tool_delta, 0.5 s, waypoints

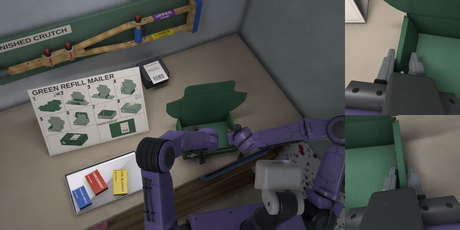R 353 1280 700, -1 78 63, 96 -16 22, 20. L 130 1253 655, -35 81 48, 94 27 23, 30. Base. Camera 2110, 6 85 52, 100 -7 0

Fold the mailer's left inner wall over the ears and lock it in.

R496500506500502498498 L500498503497499498470 B500500500
